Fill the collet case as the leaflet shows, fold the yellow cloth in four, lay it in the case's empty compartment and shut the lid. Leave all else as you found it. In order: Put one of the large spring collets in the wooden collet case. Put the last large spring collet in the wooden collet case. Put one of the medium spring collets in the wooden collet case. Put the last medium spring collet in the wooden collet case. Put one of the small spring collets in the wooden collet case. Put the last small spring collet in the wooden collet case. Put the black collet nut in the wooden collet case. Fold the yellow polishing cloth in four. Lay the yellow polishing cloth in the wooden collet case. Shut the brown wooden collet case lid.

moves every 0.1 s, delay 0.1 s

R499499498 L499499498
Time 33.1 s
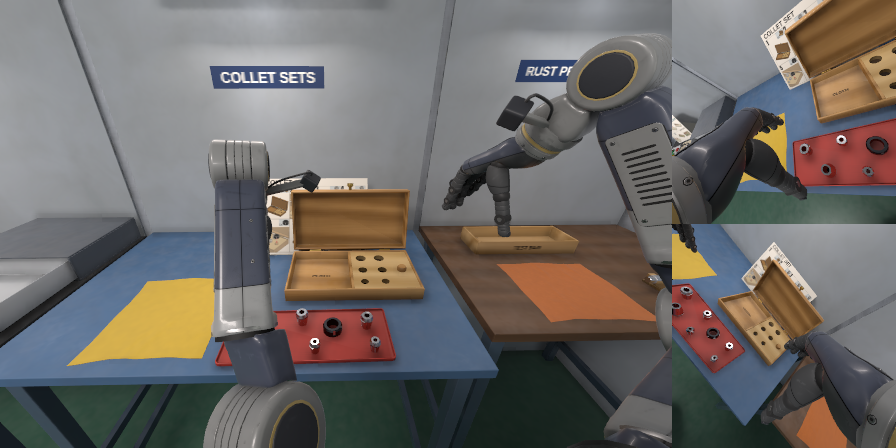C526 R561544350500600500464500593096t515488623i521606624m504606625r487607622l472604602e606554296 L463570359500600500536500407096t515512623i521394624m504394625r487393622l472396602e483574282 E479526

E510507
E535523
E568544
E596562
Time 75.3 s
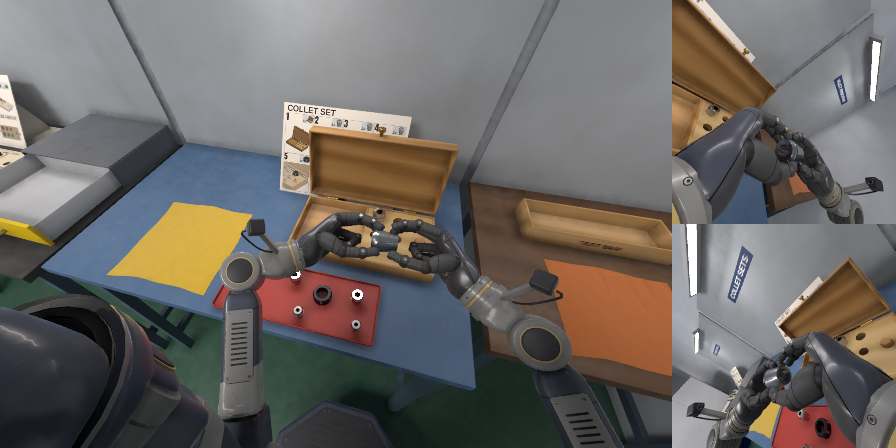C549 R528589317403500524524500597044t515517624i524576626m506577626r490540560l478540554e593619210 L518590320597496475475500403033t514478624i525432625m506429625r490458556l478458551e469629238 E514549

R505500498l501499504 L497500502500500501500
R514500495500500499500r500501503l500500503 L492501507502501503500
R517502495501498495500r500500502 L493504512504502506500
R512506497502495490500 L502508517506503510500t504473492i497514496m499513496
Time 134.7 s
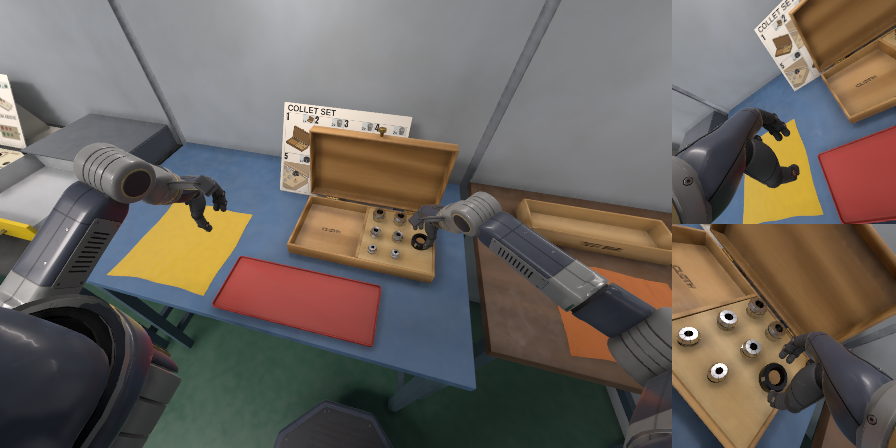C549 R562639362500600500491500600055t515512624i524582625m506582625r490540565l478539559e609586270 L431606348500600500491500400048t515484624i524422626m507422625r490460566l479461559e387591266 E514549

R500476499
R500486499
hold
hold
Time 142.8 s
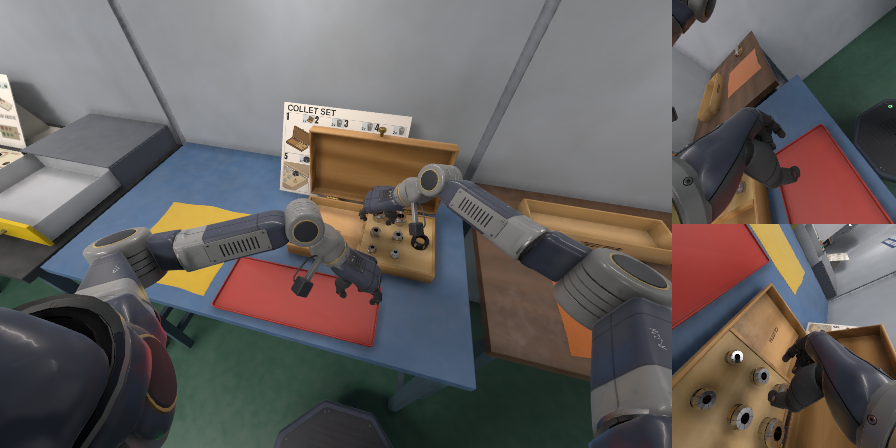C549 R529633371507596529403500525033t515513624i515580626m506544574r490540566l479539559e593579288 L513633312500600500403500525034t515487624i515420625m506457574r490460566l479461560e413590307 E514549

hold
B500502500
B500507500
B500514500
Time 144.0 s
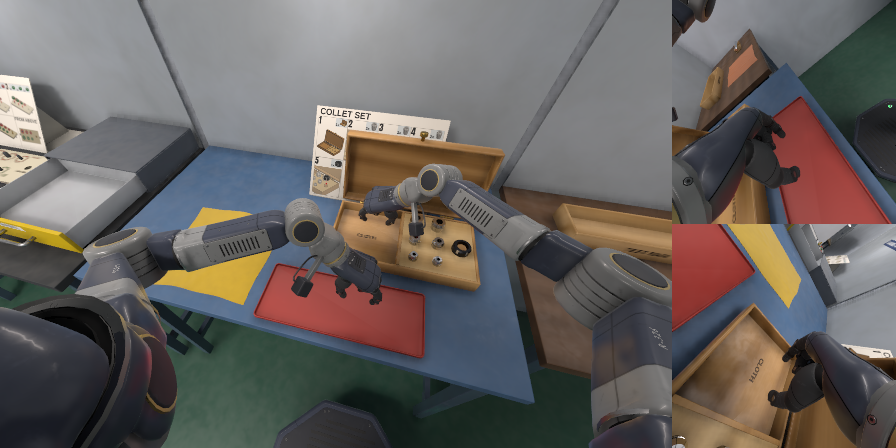C549 R529634371507596529403500525033t515513624i515580626m506544574r490540566l479539559e596578287 L513633312500600500403499525034t515487624i515420625m506457574r490460566l479461560e416590307 E514549

B498563500
B498565500
B498566499
B498567499
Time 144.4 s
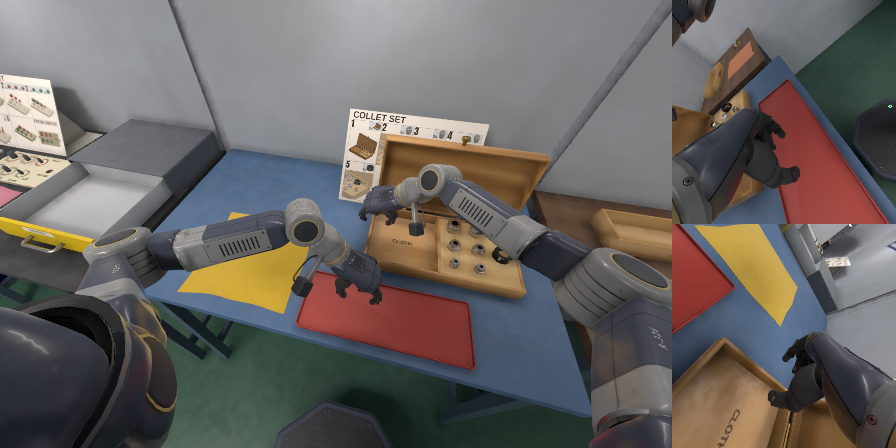C549 R529634371507596529403500525033t515513624i515580626m506544574r490540566l479539559e597578287 L513633312500600500403500525034t515487624i515420625m506457574r490460566l479461560e417590307 E514549

B498567499
B498566499
B498564499
B498562500
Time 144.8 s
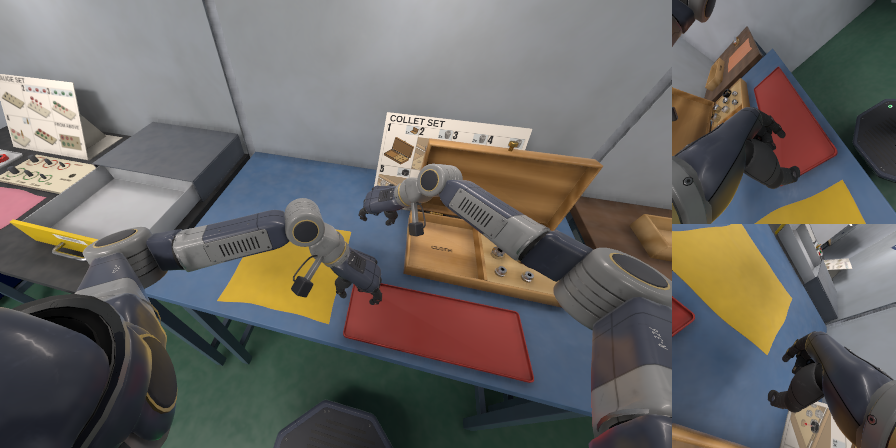C549 R529634371507596529403500525033t515513624i515580626m506544574r490540566l479539559e597578287 L513633312500600500403500525034t515487624i515420625m506457574r490460566l479461560e417590307 E514549

B498559500
B498555499
B498550499
B498545500
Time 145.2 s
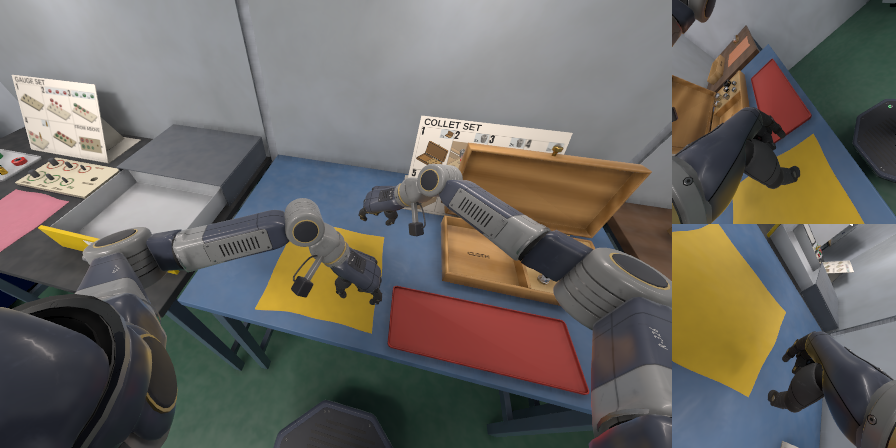C549 R530634371507596528403500525033t515513624i515580626m506544574r490540566l479539559e597578287 L513633312500600500403500525034t515487624i515420625m506457574r490460566l479461560e417590307 E514549

B499540500
B499534499
B499527499
B499520500
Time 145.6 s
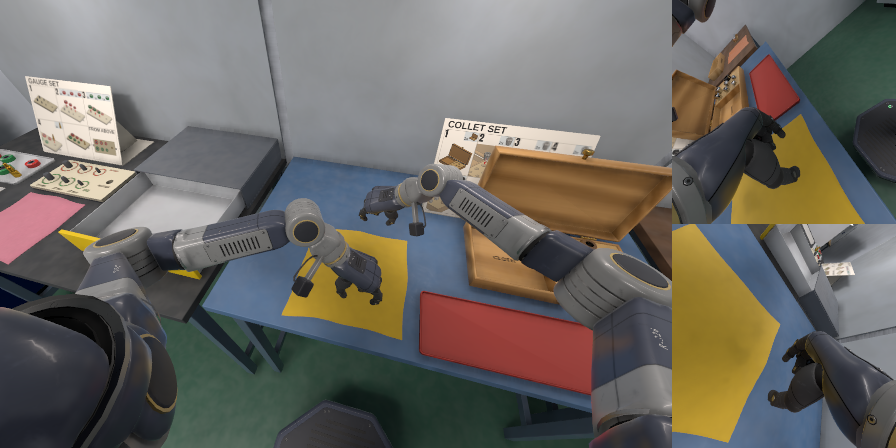C549 R530634371507596528403500525033t515513624i515580626m506544574r490540566l479539559e596578287 L514633312500600500403500525034t515487624i515420625m506457574r490460566l479461560e416590307 E514549

B500513500
hold
hold
hold
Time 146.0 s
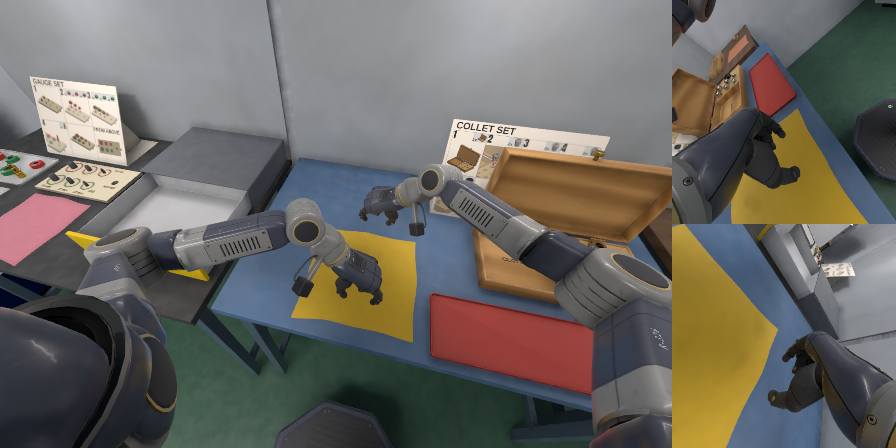C549 R530634371507596528403500525033t515513624i515580626m506544574r490540566l479539559e595578288 L514633312500600500403500525034t515487624i515420625m506457574r490460566l479461560e414590308 E514549

hold
hold
hold
hold
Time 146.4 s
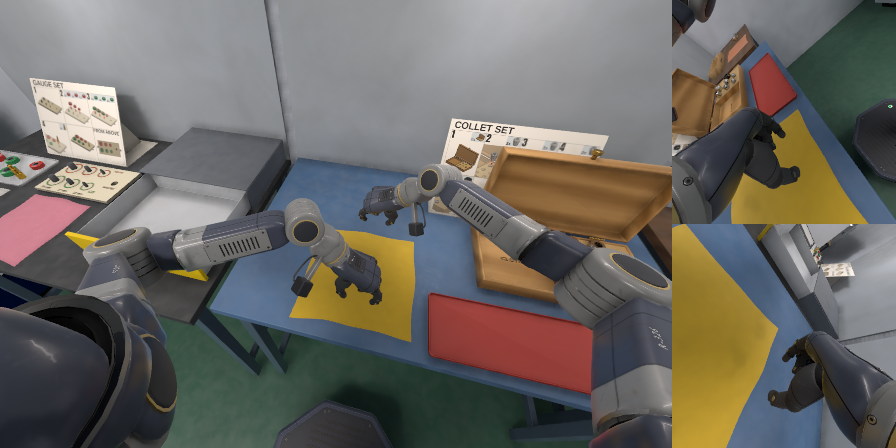C549 R529634371507596529403500525033t515513624i515580626m506544574r490540566l479539559e593578288 L513633312500600500403500525034t515487624i515420625m506457574r490460566l479461560e413590308 E514549

hold
hold
E495500
E474501
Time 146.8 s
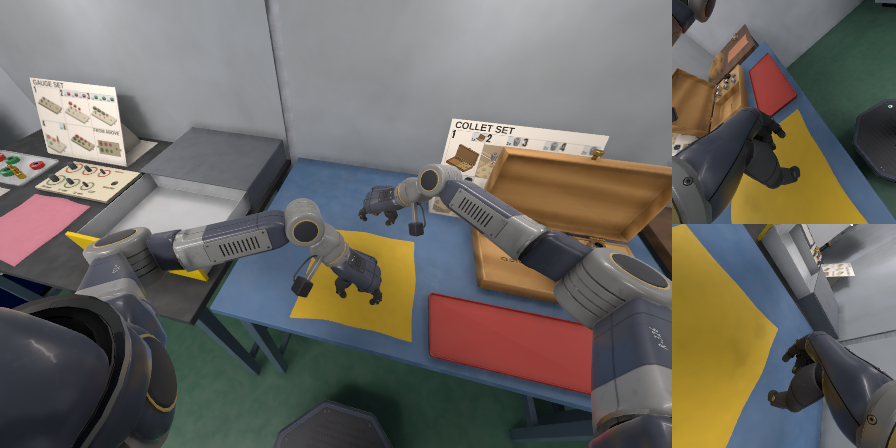C549 R529634371507596529403500524033t515513624i515580626m506544574r490540566l479539559e593578288 L513633312500600500403500525034t515487624i515420625m506457574r490460566l479461560e413590307 E514549

E444502
E417503
E407504
E418503
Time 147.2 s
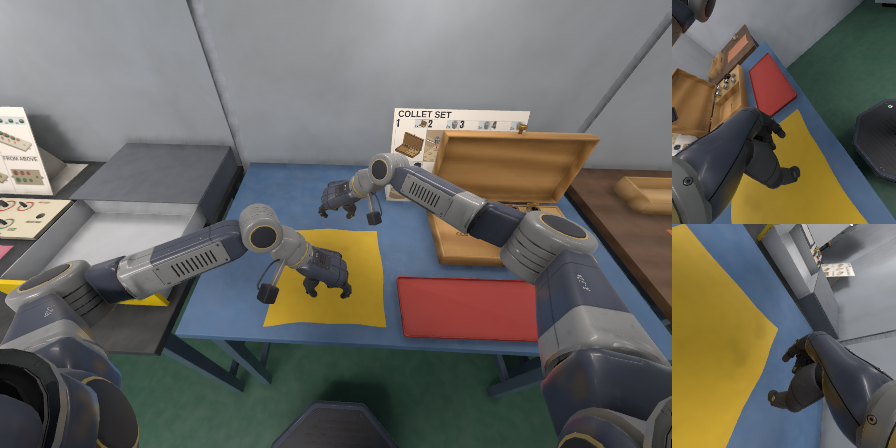C550 R493633373500596529400500500033t515513624i515580626m506544574r490540566l479539559e576578309 L492633313500600500400500500034t515487624i515420625m506457574r490460566l479461560e397589284 E500549

E447502
hold
hold
hold
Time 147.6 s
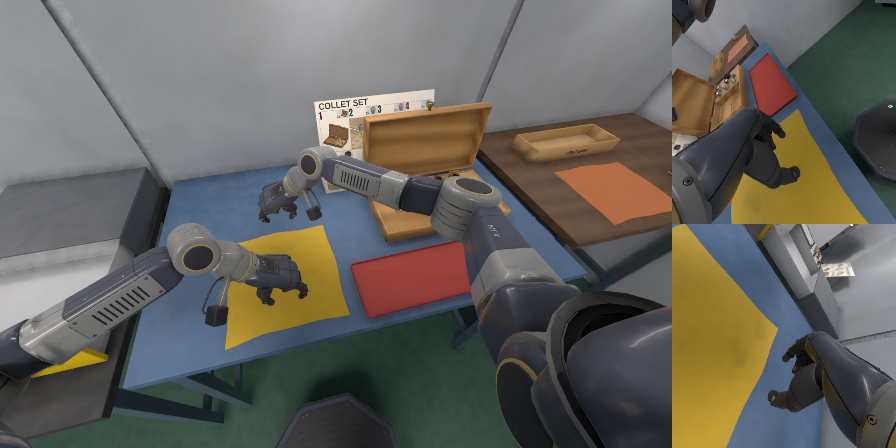C550 R460633368493596529403500477033t515513624i515580626m506544574r490540566l479539559e555578324 L473633309500600500403500477034t515487624i515420625m506457574r490460566l479461560e387589258 E487550

hold
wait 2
R499506498 L499507498
R496515498500499500500 L498515497500499500500
R494525497 L497525497
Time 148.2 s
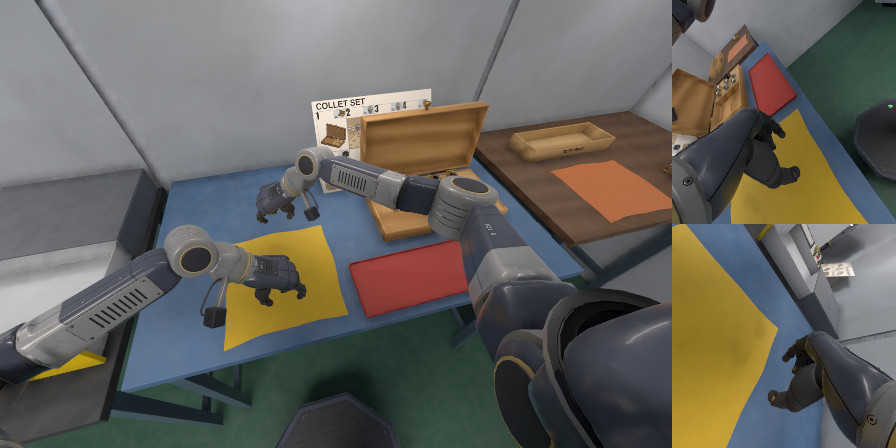C550 R459634368493596529403500476033t515513624i515580626m506544574r490540566l479539559e555579324 L472634308500600500403500476034t515487624i515420625m506457574r490460566l479461560e386590257 E486550

R492531497500499500500 L495532497500498500500
R493533497501498500500 L496533496
R495530498e487513495 L497530497e503510491
R498523498 L499523498500499500500
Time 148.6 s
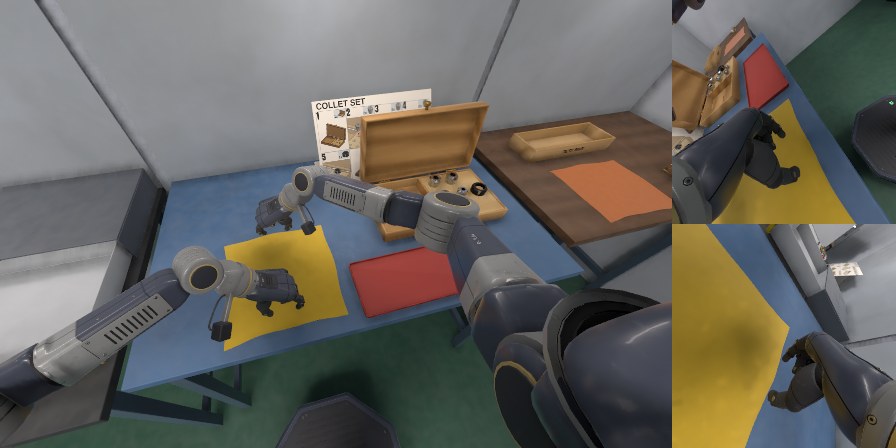C550 R456647367493596528403500474033t515513624i515580626m506544574r490540566l479539559e549586322 L470647307500600500403500474034t515487624i515420625m506457574r490460566l479461560e388596251 E486550

R500516499 L500516499
R501508499 L501508499
L501502499
hold
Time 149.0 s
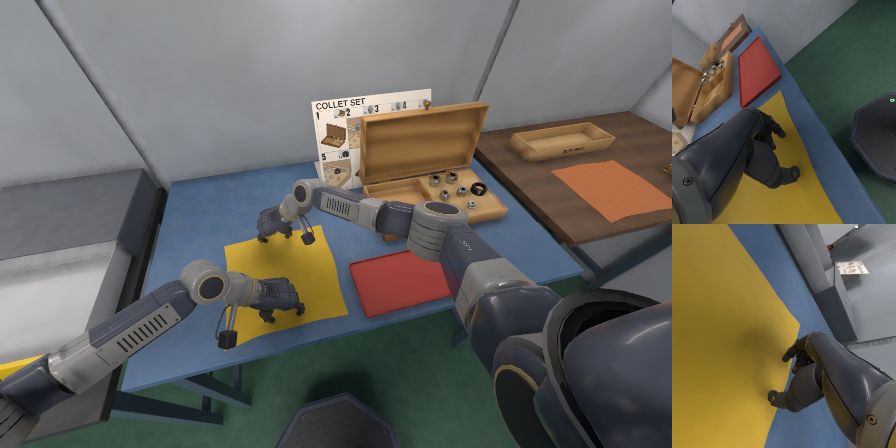C550 R455655367492595529403500474033t515513624i515580625m506544574r490540566l479539559e547589321 L470655307500600500404500473034t515487624i515420625m506457574r490460566l479461560e389599249 E486550

R501500499
hold
R501501499 L500502499
R501502500i500501500 Li501499500
R500503500 L500503499
hold
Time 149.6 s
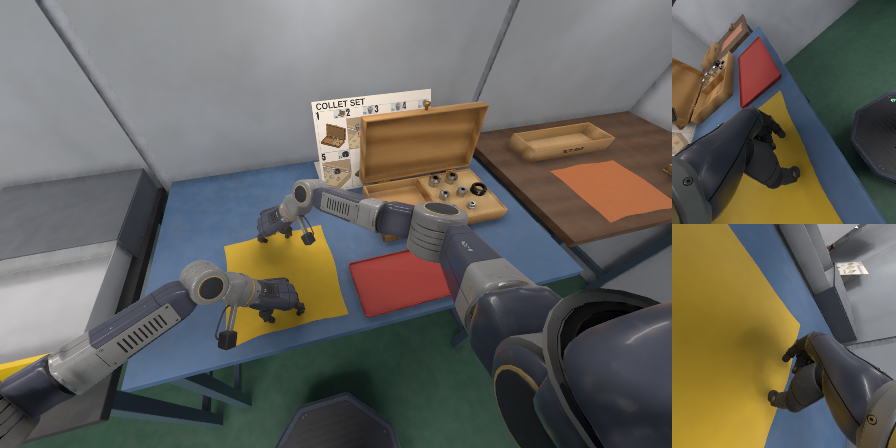C550 R455655367492595529404500474034t515513624i515580625m506544574r490540566l479539559e546589321 L470655307500600500404500473034t515487624i515420625m506457574r490460566l479461560e389599250 E486550

R501503500
L500504499
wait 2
Rt500505500i500495500 Lt500495500i500505500
R501504500
hold
R501503500t500505500i500495500 Lt500495500i500505500
Rt501505500 L500504500
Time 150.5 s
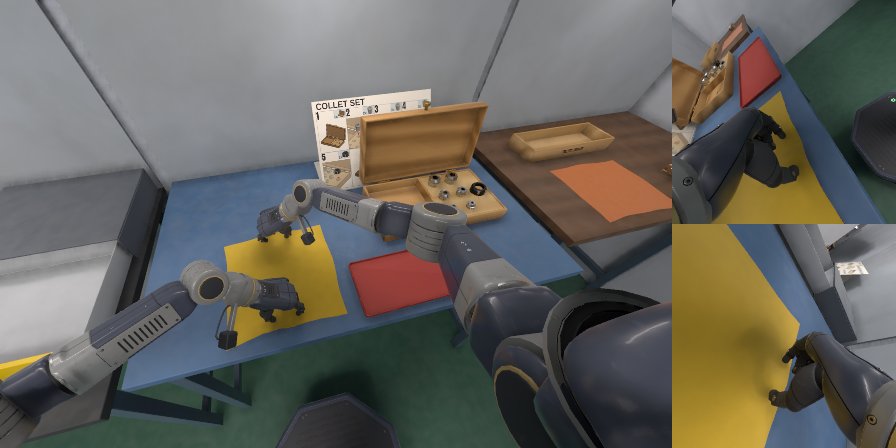C550 R455655368492595529403500474031t514515624i515578625m506544574r490540566l479539559e546589321 L470655308500600500404500473030t514484624i515422625m506457574r490460566l479461560e389599250 E486550

Ri501495500 Lt501496500i501505500
R501504500t501505500i501494500 Lt501496500i501505500
Lt501496500
Rt501505500i500494500 L499503499t501495500i500505500
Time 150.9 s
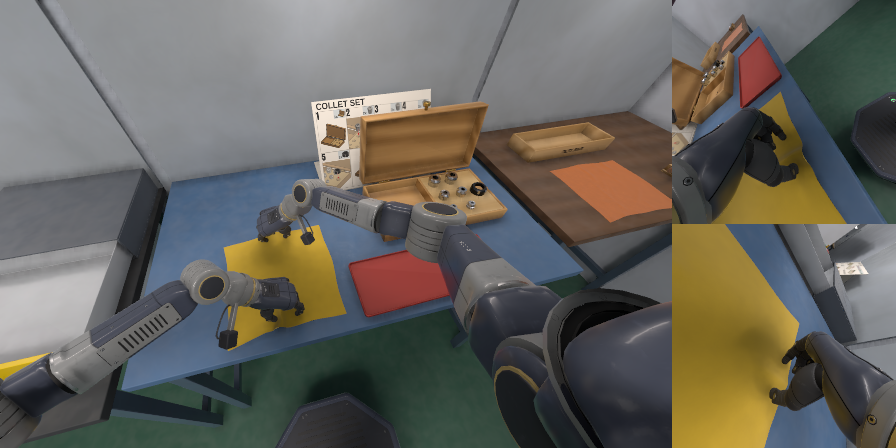C550 R454655368492595529404500474027t514518625i515575626m506544574r490540566l479539559e546589321 L470655308500600500404500473026t514482624i515425625m506457574r490460566l479461560e389599250 E486550

Rt501505500i500494500
Rt501505500i500493500 L500504499t500495500i500505500
R502504499t501506500i501493500 Lt500496500i500505500
Rt501506500i501492500 Lt500495500i500505500
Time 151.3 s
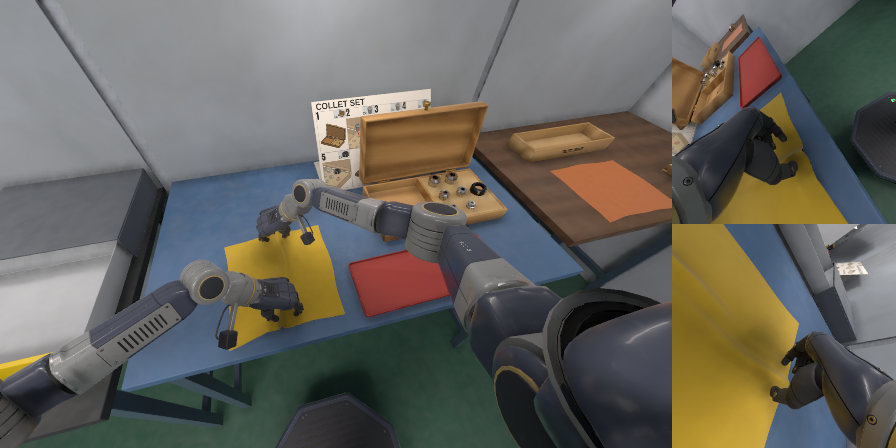C550 R454655368492595529404500474022t514521625i514573626m506543574r490540566l479539559e546589321 L470655308500600500404500473021t515478625i515428625m506457574r490460566l479461560e389599250 E486550

Rt501506499i501491499 Lt500495500i500505500
Rt501506499i501490499 Lt500495500i500506500
R503504500t501505500i502490499 Lt501495500
Lt501495500i501506500
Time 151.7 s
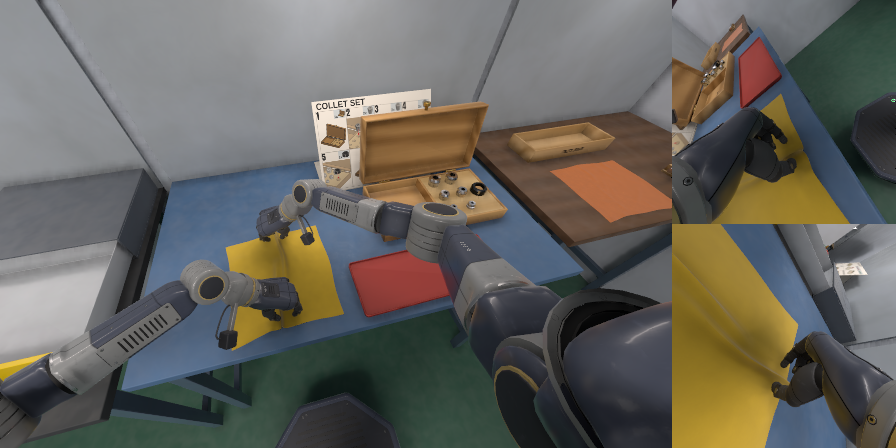C550 R454655367491595529404499474013t515527624i514568626m506543574r490540566l479539559e546589321 L470655308501600500404501473014t514473625i515432626m506457574r490460566l479461560e389599250 E486550

R503505500t500503500i501492499 Lt501495500i501506500
Rt500504500i501492500 Lt500495500i501507500
Rt500505500 Lt500495500i501507500
Rt500505500i501492499 Lt500495500i501507500
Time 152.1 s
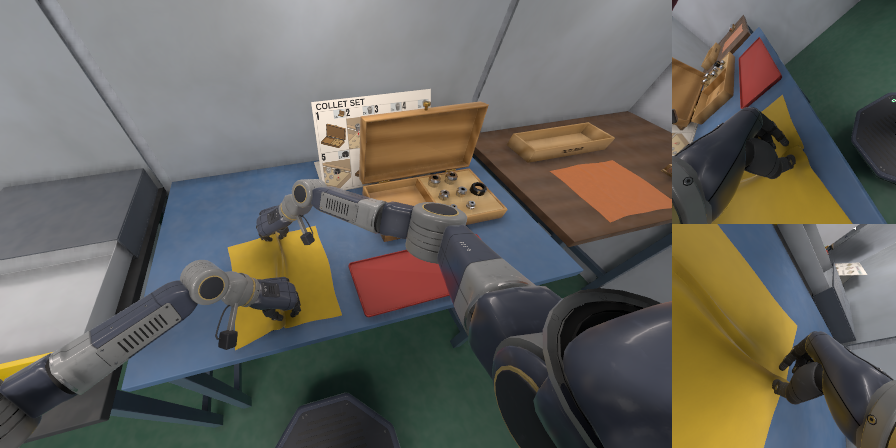C550 R454655367491595529404499474007t515531624i515562627m506544574r490540566l479539559e546589321 L470655308501600500404501473006t515468625i515438626m506457574r490460566l479461560e389599250 E486550

Rt500505500i502490499 Lt500494500i501507500
R503505500t500505500i502490499 Lt500494499i500502499
Rt500505500i502489498 L499504499t500493499
Rt500505500i502489497 Lt500493499
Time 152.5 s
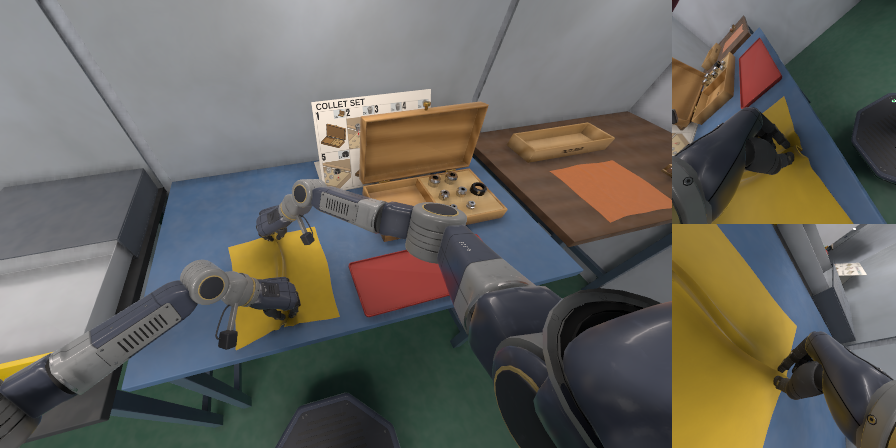C550 R454655367491595529404499474000t515537625i516557627m506544574r490540566l479539559e546589321 L470655308501600500404501473000t515463625i516442626m506457574r490460566l479461560e389599250 E486550

Rt500506500
R503504500t501506498i501492497 L499504500500500501500t500495500
Rt502517493i503481492m500500497r500500498l500500498 Lt500495500
Rt504527488i506471486r500500497
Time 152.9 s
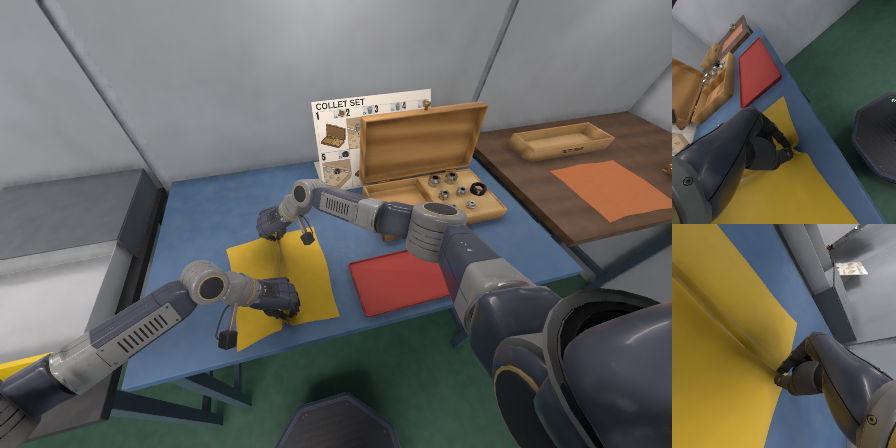C550 R454655367492595529404500474000t514539625i517553626m506544574r490540566l479539559e546589321 L470655308501600500404501473000t515458625i516441626m506456574r490460566l479461560e389599250 E486550

Rt504530486i506469484m500500497r500500497l500500497 Lt501494497i501507498l500500499
Rm500500497r500500497 Lt502484493i503518494m500500497r500500497l500500498
Rm500500497r500500497l501501498 Lt503472488i505529488l501500497
R502505500m500500497r500500497l501501498 L500503499t504469486i506529486m500500497r500500497
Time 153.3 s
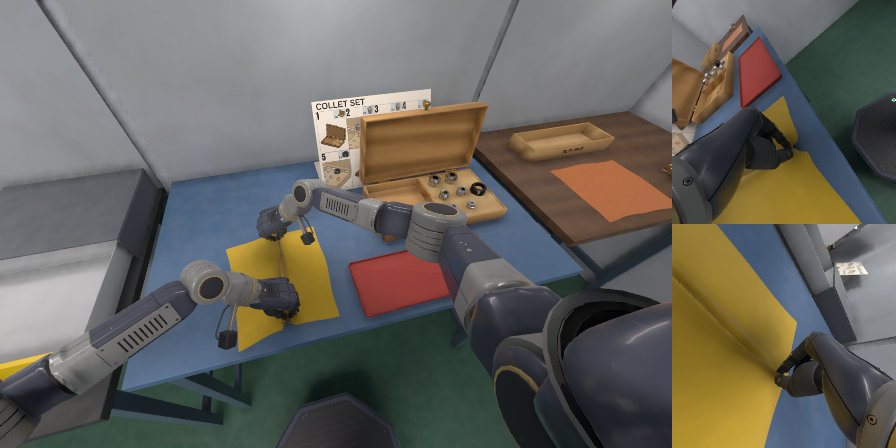C550 R454655367492595529404500474000t514539625i517552626m506544570r490540562l479540556e546589321 L470655308500600500404501473000t515457625i516443625m506456572r490460565l479461558e389599250 E486550

Rm500500497r500500497l500501498 Lt503469486m500500497r500500497l501499497
Rm500500497l500500498 L500504499i505529486m500500497r500500497
Rm500500497r500501497l500500498 Lm500500497r500500497l500500498
Rm500500497l500501498 Lm500500497r500500497l500500498
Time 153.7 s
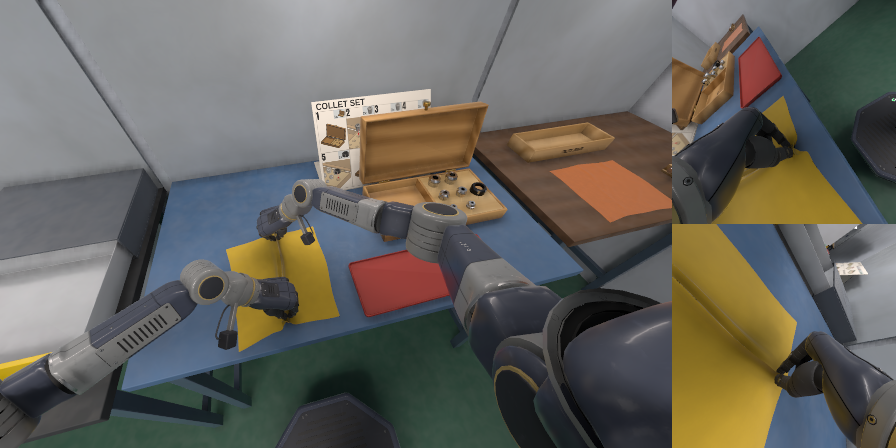C550 R454655367492595529404500474000t514539625i517552626m506544566r490540559l479540553e546589321 L470655308500600500404500473000t515456625i516443626m506456569r490460561l479460555e389599250 E486550

Rl500501498 Lm500500497l500500498
Rm500501498r499501499 Lm500500497r500499497l500499498
R502500500 L500500499m500500497l500499498
R501491500r500502499 L499491499
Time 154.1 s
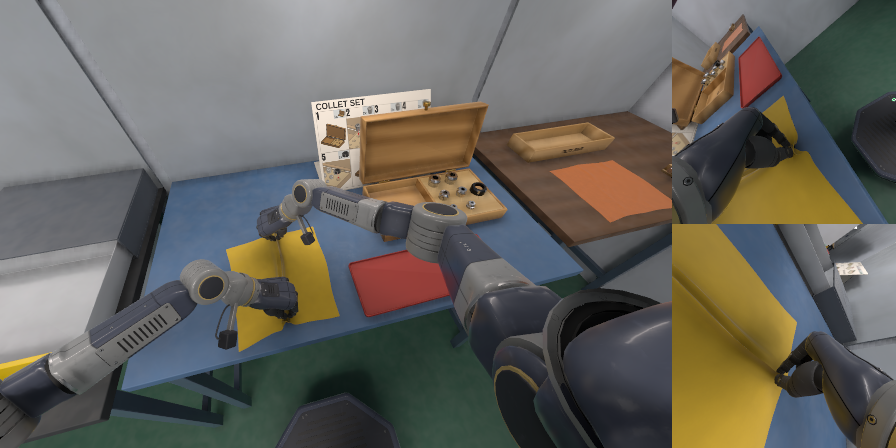C550 R455655367492595529404500474000t514539625i517552626m506544563r490541557l478541551e546589321 L470655308500600500404500473000t515456625i516443626m506456565r490460558l479459552e389599250 E486550

R499478499 L498478499m500499498r499499499l500499499
R498464498t503522491i504476489 L497465498
R495459496t502514495i503484494e502479508 L495460496r500498499
R491458495499500500500e496477508 L491460495
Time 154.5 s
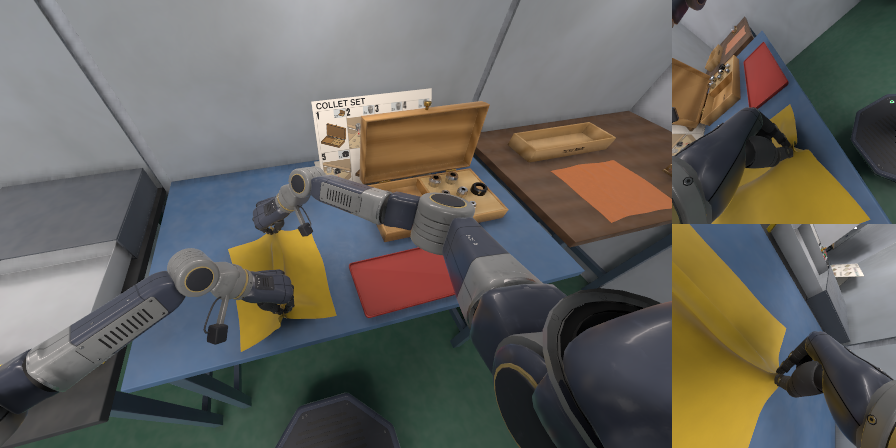C550 R454644367492595529403500474000t515539625i517552626m506545563r490543556l478541551e548585322 L468644307500600500404500473000t515456625i517443626m506455563r490459556l478458551e387596250 E486550

R486460494499499500500e490478507 L486461495
R481462494t501515495e486480505 L482463495
R479465493i496487494e483481504 L479465494
R478466493e481482502 L478466493
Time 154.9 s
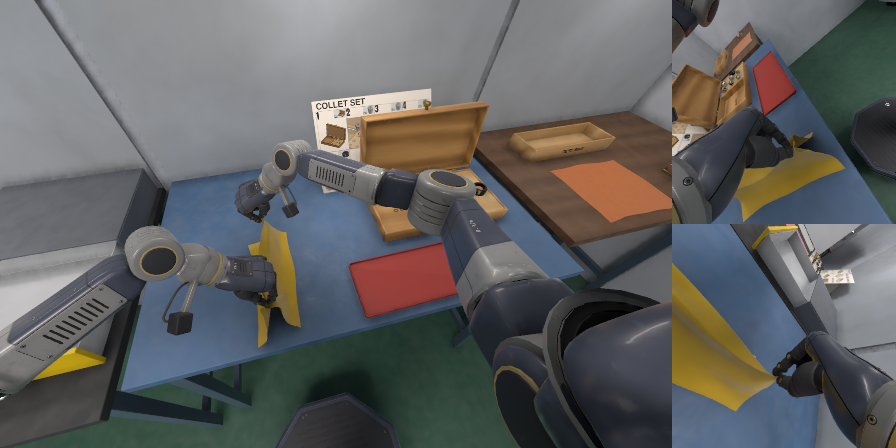C550 R447627364492596528404500473000t511541624i523547625m506545563r490543556l478541551e545576325 L461627305500600500404500473000t515456625i517443626m506455563r490457556l478458551e382588248 E486550

R481469494t506513496e482483501 L481470493
R486476494i501486494 L486477495
R492486496 L492486497
R497494499 L497495499
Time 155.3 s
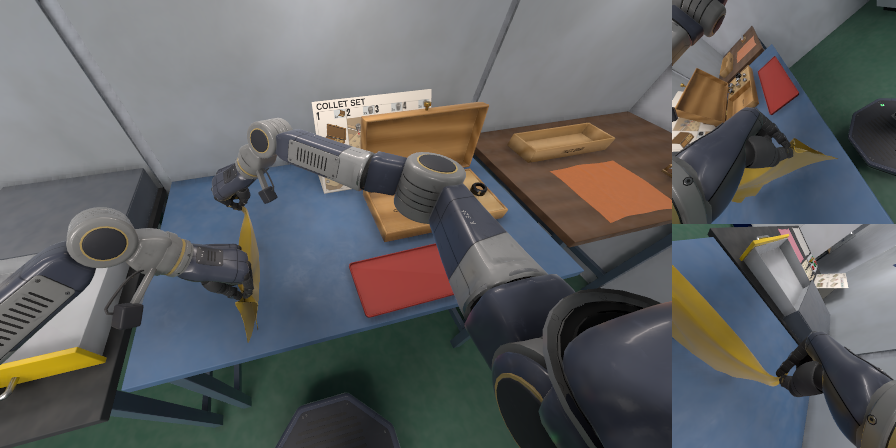C550 R439615362492596528404500473000t507542623i517549625m506545563r490543556l478541551e538568327 L454615303500600500404500473000t515456625i517443626m506455563r490457556l478458551e378582243 E486550

hold
hold
hold
hold
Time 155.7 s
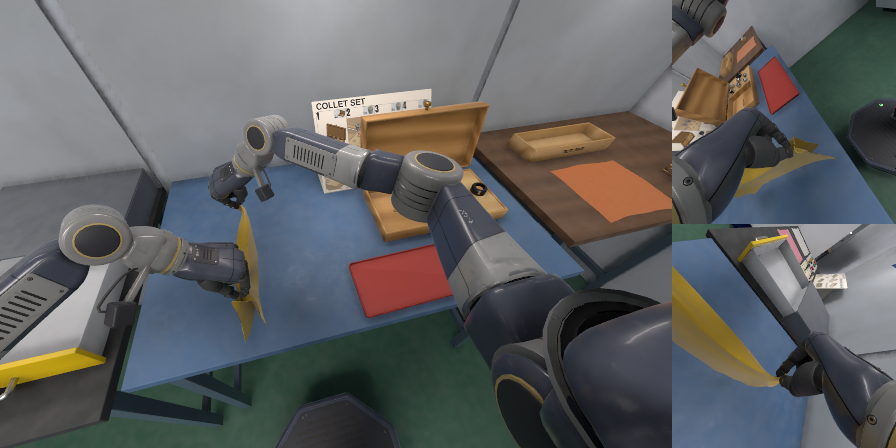C550 R438614362492596528404500473000t507542623i517549625m506545563r490543556l478541551e537567326 L453614303500600500404500473000t515456625i517443626m506455563r490457556l478458551e378581242 E486550

hold
hold
L502500499
hold
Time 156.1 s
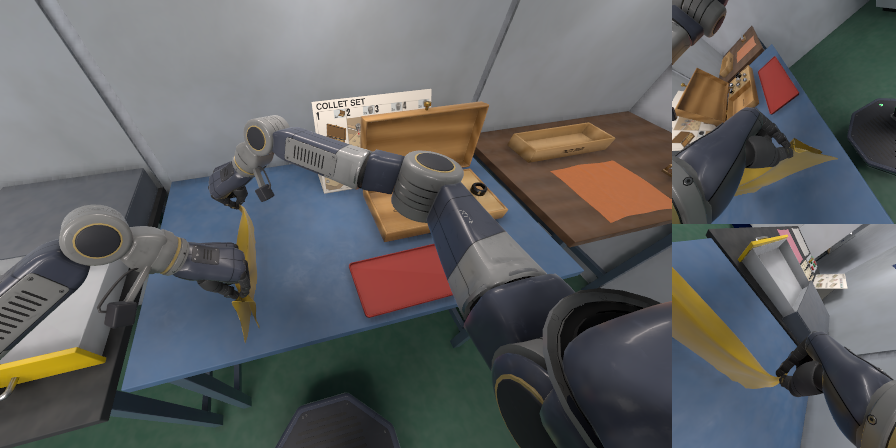C550 R438614362492596528404500473000t507542623i517549625m506545563r490543556l478541551e537567326 L453614303500600500404500473000t515456625i517443626m506455563r490457556l478458551e378581243 E486550

hold
hold
hold
hold
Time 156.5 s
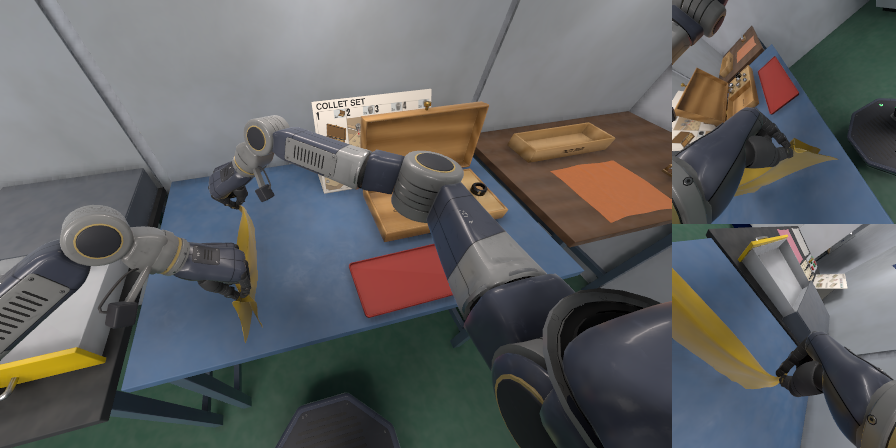C550 R438614362492596528404500473000t507542623i517549625m506545563r490543556l478541551e537567326 L453614303500600500404500473000t515456625i517443626m506455563r490457556l478458551e378581243 E486550

hold
hold
hold
R510502501 L510502501
R520507503500500501500 L520507504500501501500e504498519
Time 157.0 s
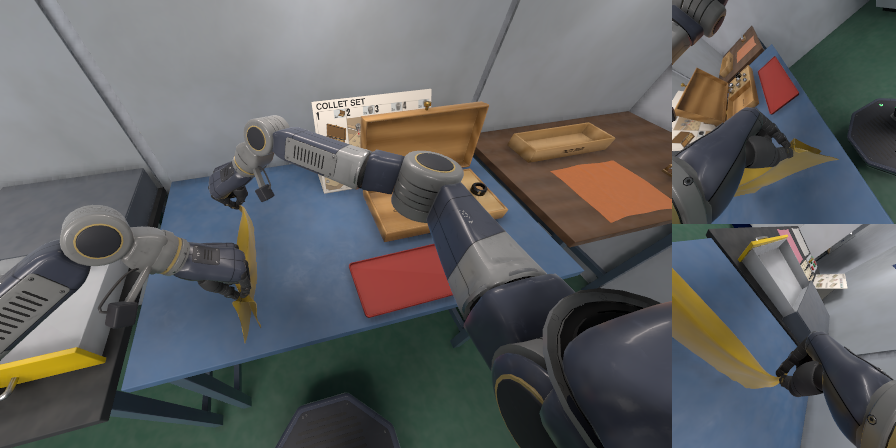C550 R439615362492596528404500473000t507542623i517549625m506545563r490543556l478541551e537567326 L453615303500600500404500473000t515456625i517443626m506455563r490457556l478458551e378581243 E486550

R530515506499500504500 L529515507499501504500e507497530
R535523508499500506500 L534522509499500506500e513499538
R535528509498500507500 L536527508498500507500e518501541
R533529508497500508500t509513496 L534529507498500508500e522501541
